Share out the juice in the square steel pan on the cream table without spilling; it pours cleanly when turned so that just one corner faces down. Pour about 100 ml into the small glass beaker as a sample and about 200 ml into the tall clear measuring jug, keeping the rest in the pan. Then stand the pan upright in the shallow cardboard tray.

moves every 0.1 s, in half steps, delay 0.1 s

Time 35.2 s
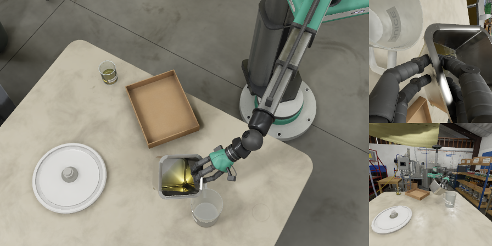C565 R508906392425557467442419491000t519496645i518509647m482509646r482494645e565871435

hold
hold
R504494499503500504500
R506492497503500506500
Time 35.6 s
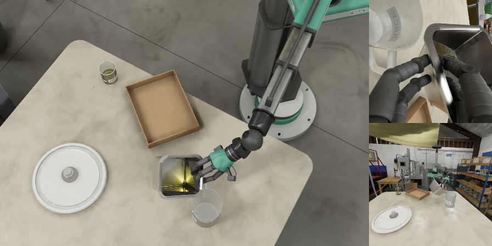C565 R508906392425557467443419491000t519496645i518509647m482509646r482494645e566871434

R510488497505500509500
R512486496506502511500
R512486496506502511500
R509486495508500511500
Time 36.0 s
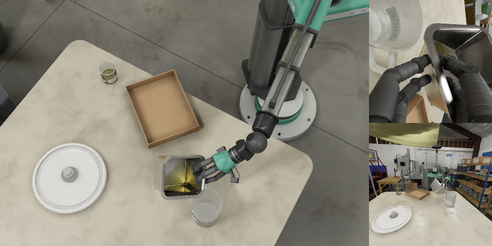C565 R510904391421554470447416488000t519496645i518509647m482509646r482494645e569871432

R506488497508500511500
R502488500507500509500t500517491i500470482
R500488500508500511500
R502486500510500513500
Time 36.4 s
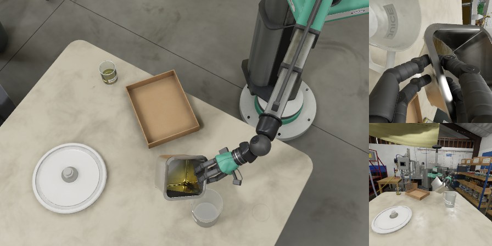C565 R511902390418551473453414483000t519496645i518509647m482509646r482494645e571871430

R502484500510500513500
R502482502510500511500
R502484500508500511500
R502484500508500511500
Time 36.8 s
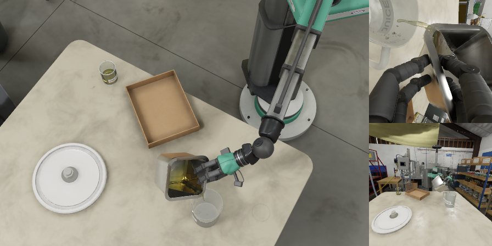C565 R511900390414546476459412476000t519496645i518509647m482509646r482494645e573871428

R502490500
R502492500503500504500
R502492500503500504500
hold
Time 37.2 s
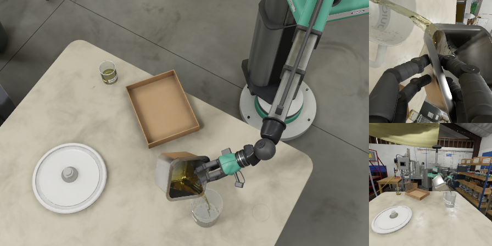C565 R511899390413544478462411474000t519496645i518509647m482509646r482494645e574872427

R500492502
R500492502501500504500
R502494502503500504500
R502494500
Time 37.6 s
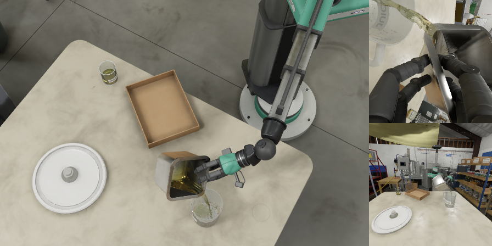C565 R511898390413544478463411473000t519496645i518509647m482509646r482494645e574871427

R500492500503500504500
hold
R502496500501500504500
R502494500501500504500
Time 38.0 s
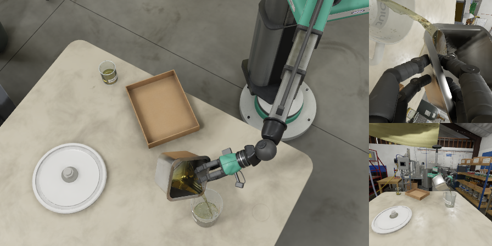C565 R511898390412543479463411472000t519496645i518509647m482509646r482494645e575871426

R502494500503500504500
R500492502503500504500
hold
R500492500501500504500
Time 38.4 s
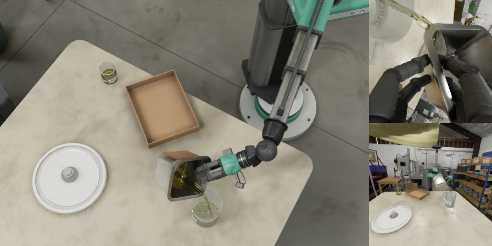C565 R511897390412542479465411471000t519496645i518509647m482509646r482494645e575871426

R502492500503500504500
R502494500503500504500
R500494500503500504500
R500492500503500504500
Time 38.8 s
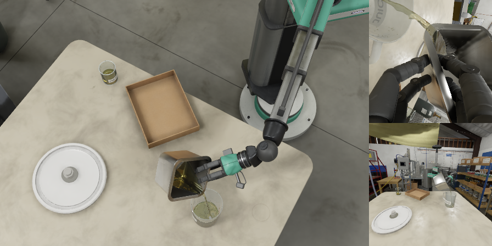C565 R511896390411541480466411469000t519496645i518509647m482509646r482494645e575871425

R502492502503500504500
R502492502503500504500
R500492500503500504500
R500492500503502504500
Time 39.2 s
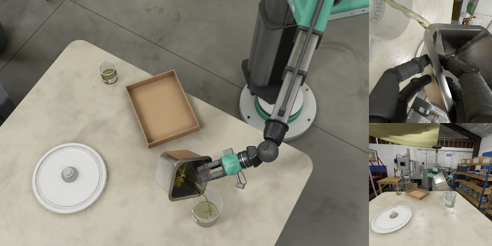C565 R511896390410539481468411467000t519496645i518509647m482509646r482494645e576871425

R502492500503502504500
R502492500503500504500
R502492500503498504500
R502492500503500504500
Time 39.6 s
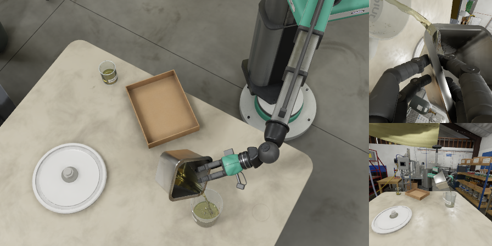C565 R511895390409538482470411466000t519496645i518509647m482509646r482494645e576871424

R502492500503500506500
R500492500503500506500
R500492500505500505500
R502492500
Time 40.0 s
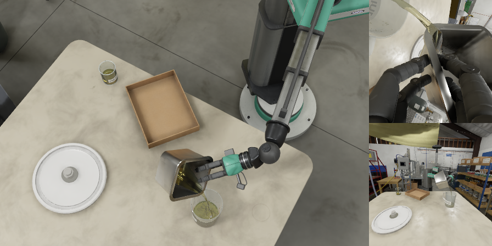C565 R511894390408536483472411463000t519496645i518509647m482509646r482494645e577871424

R502496500500500502500
R500500502496500499500
R498506502493500495500
R498510502491500493500
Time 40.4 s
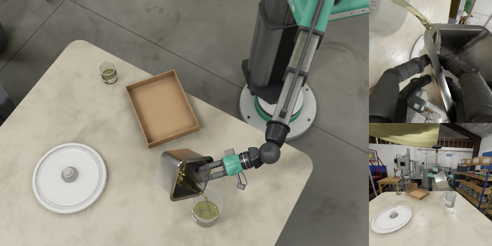C565 R511894390409537482470411465000t519496645i518509647m482509646r482494645e577871424

R498514502488500489500
R498518502486500486500
R499520504484500484500
R499518504484500484500
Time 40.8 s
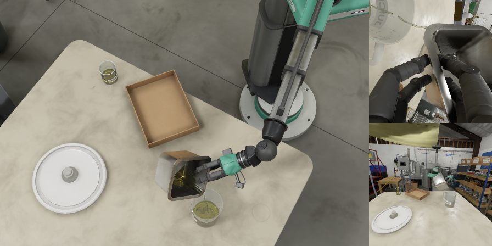C565 R511899390413545478461412475000t519496645i518509647m482509646r482494645e574871427

R498516502484500484500
R498516502484500486500
R497514505484500486500
R493514509486500486500
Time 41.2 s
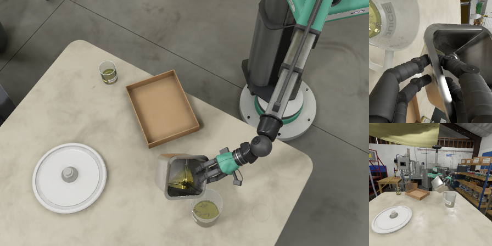C565 R511903391419552472450414486000t519496645i518509647m482509646r482494645e571871431

R493506507491500491500
R499502504495500497500
hold
hold
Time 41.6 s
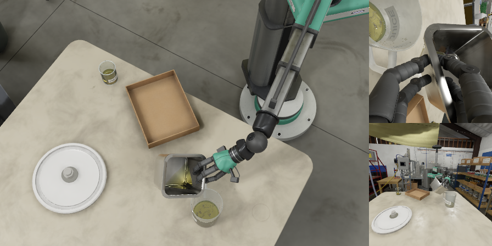C565 R510905392422554469446416490000t519496645i518509647m482509646r482494645e569871433

R500496500
hold
hold
hold
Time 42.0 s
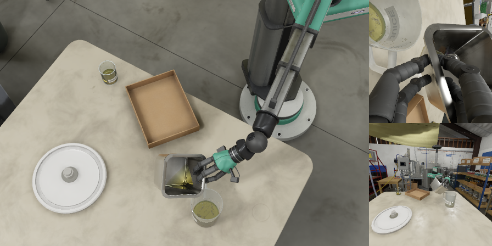C565 R510905392422554469446416490000t519496645i518509647m482509646r482494645e569871433

hold
hold
hold
R499498506500502500500
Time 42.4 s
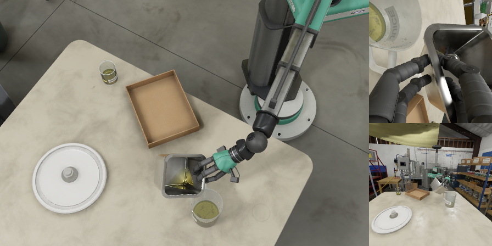C565 R510905392422554469446416490000t519496645i518509647m482509646r482494645e569871433

R496498513500506500500
R493498523498512498500
R490502534497518496500
R486506544493522493500
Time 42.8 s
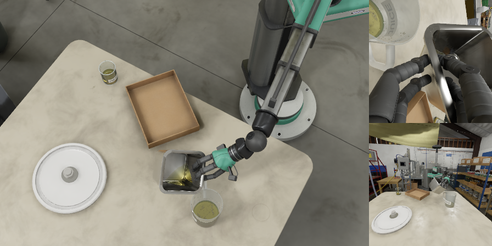C565 R508905397421556475444418496000t519496645i518509647m482509646r482494645e568871434

R482510549488526489500
R481512551484528488500
R481514549482526488500
R482512547480526489500
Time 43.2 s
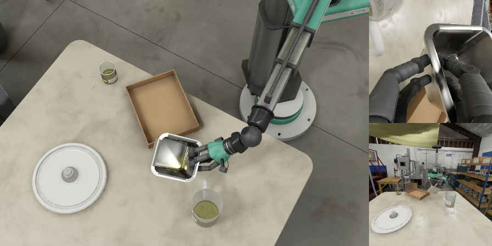C565 R504909408422561484437424517000t519496645i518509647m482509646r482494645e563871440

R482510547478526489500
R482510545476524489500
R482506543475524491500
R482502543475524493500
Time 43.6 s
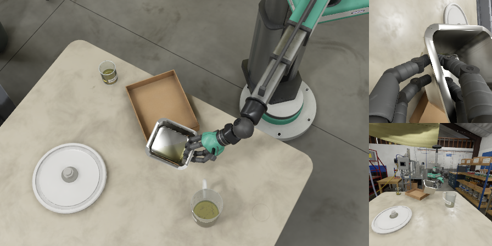C565 R500911418425565487437436543000t519496645i518509647m482509646r482494645e559871447

R482500543475522495500
R480498545475524497500
R478498545477526497500
R476496548478526499500
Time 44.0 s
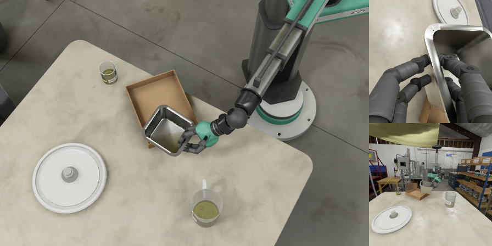C565 R495911428425566488445449566000t519496645i518509647m482509646r482494645e555871456

R473494552480528501500
R470494559484530502500
R468494561488532502500
R465496567494534503500
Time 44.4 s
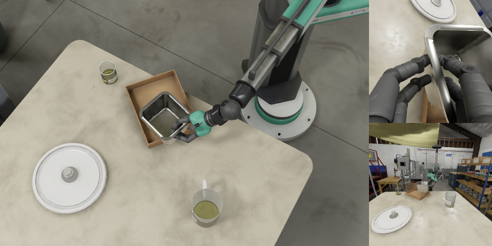C565 R488911441423564497462459583000t519496645i518509647m482509646r482494645e550871463

R463498572500536502500
R465498567502534502500
R468498561502528502500
R475498550502522502500
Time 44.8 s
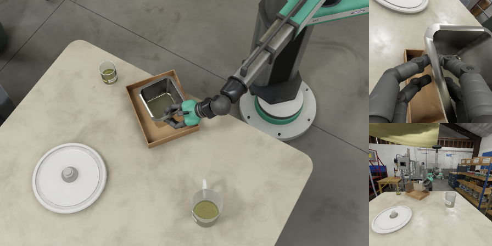C565 R481911456425564515484460590000t519496645i518509647m482509646r482494645e543871466

R481498539502518502500
R487498526502514502500
R492498515502508500500
R497498506
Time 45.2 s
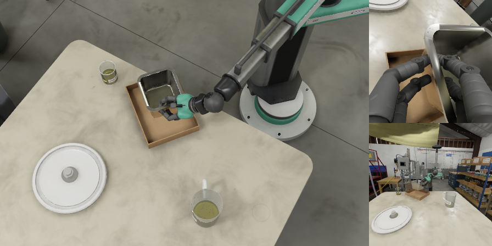C565 R477911463427564523493459591000t519496645i518509647m482508646r482494645e539871468

hold
hold
R500498500t500518490m500474485
hold
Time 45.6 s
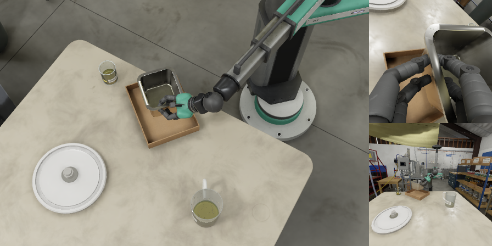C565 R477911463427564523493459591000t519496645i518509647m482508646r482494645e538871468

hold
hold
hold
hold
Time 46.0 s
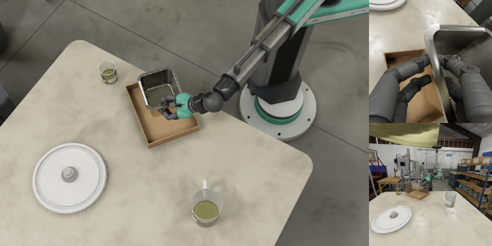C565 R477911463427564523493459591000t519496645i518509647m482508646r482494645e538871468

R500502500
R500514500e500514500
R500530500e500530500
R500544500e498540500
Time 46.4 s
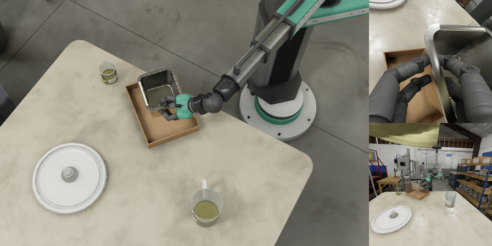C565 R477914463427564523493459591000t519496645i518509647m482508646r482494645e538874468

R500554500e496544501
R502554502e496544501
R502552502e498542500
R502548500e500542498
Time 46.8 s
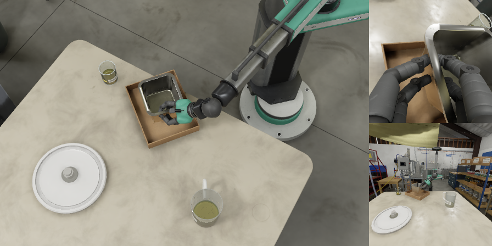C565 R477925463428566523492460591000t519496645i518509647m482508646r482494645e538885468

R500548500e500542498
R500544500e500542498
R500534500e506542497
R502518500e504524497
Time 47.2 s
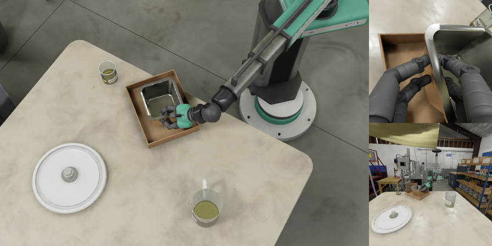C565 R477934463427564523493460591000t519496645i518509647m482508646r482494645e538894468

hold
hold
hold
hold
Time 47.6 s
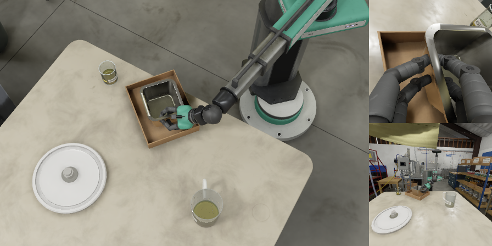C565 R477934463427564523493459591000t519497645i518510647m482509646r482495645e538895468

hold
hold
R500502500500502498500t499515491i500472484m500476487r500522488
Rt500507496i500487494m500489495r500510495
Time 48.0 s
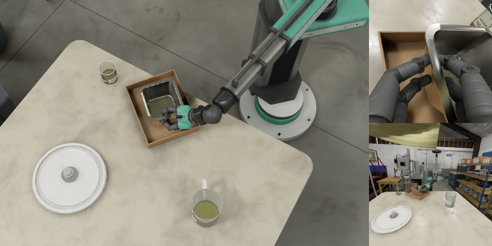C565 R477934463427564523494460591000t519497645i518510647m482509646r482495645e538895468

Rt500499500i500500501m500500501r500499500
Rt500498500i500501500m500501500r500498500
Rt500497500i500502499m500502499r500496500
Rt500496500i500502499m500503499r500496500
